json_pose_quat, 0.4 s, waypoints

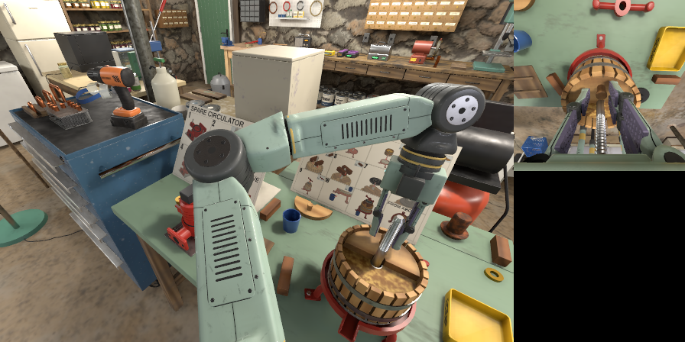R 613 -95 203, -21 4 -98, -22 -98 1, 31. Base. Camera 238 33 564, 75 31 -58, 38 -92 0
{"arm": {"position": [0.613, -0.095, 0.203], "rotation": [0.009, -0.988, 0.111, 0.109], "gripper": 0.031}, "base": [0.000, 0.000, 0.000]}

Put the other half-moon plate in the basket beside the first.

{"arm": {"position": [0.668, -0.047, 0.219], "rotation": [0.003, -0.992, 0.112, 0.051], "gripper": 0.034}}
